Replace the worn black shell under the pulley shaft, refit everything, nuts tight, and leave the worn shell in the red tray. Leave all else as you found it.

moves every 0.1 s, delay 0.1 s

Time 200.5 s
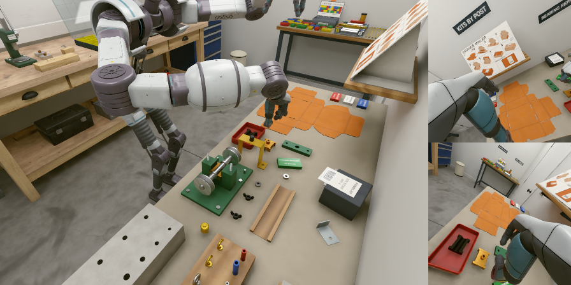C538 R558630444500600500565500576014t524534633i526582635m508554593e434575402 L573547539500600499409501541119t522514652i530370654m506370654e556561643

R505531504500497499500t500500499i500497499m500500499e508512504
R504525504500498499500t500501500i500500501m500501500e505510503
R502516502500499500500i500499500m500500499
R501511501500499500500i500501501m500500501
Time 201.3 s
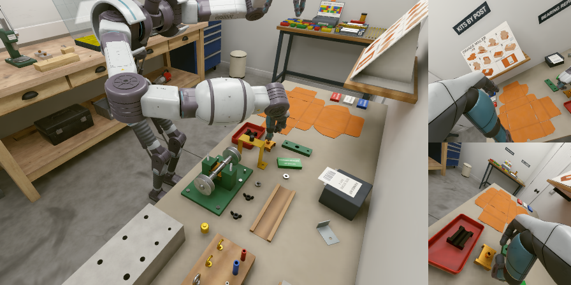C538 R561646446500600501560499580013t524535633i526581635m508554593e438582404 L572547539500600499409501541119t522514652i530370654m506370654e556561643

R496506503499500500500
R492513506
R492517505
R496517502
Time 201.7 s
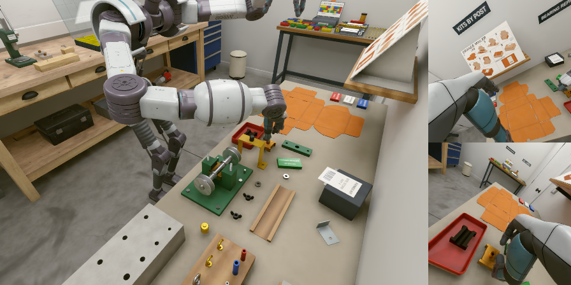C538 R559650448500600500560500580013t524535633i526582635m508554593e437583404 L572547539500600499409501541119t522514652i530370654m506370654e556561643

R499519501
R500519500
R500516500e502503501
R500513500t500501500i500498500
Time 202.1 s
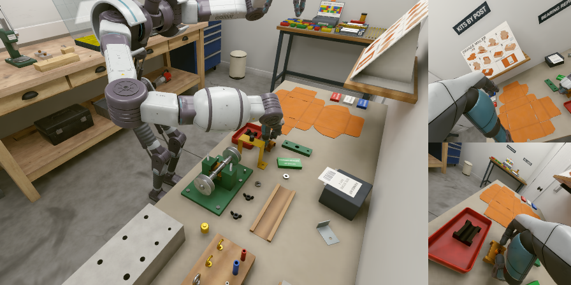C538 R558656448500600500560500580013t524535633i526582635m508554593e437587405 L572547539500600499409501541119t522514652i530370654m506370654e556561643

R500506500t500505500i500495500
R499503500
Ri500496500
Rt500499500i500496500
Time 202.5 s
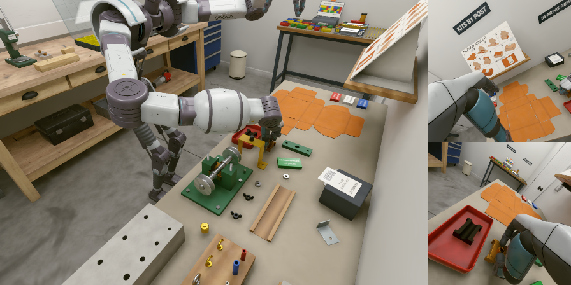C538 R558659448501600500560500580007t524539633i526577635m508554593e437587405 L572547540500600499409501541119t522514652i530370654m506370654e556561643

Rt500496500i500496501
Ri500496501
Ri500496501
Ri500496501
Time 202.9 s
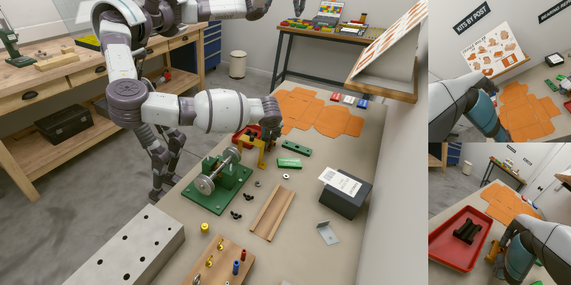C538 R558659448500600500560500580008t524536633i527573635m508554593e437587405 L572547539500600499409501541119t522514652i530370654m506370654e556561643

Rt500502499i500499499m500500499
Rt501507498i501496498m500500496
Rt501511496i501494496m500499496
Ri501493496m500500496
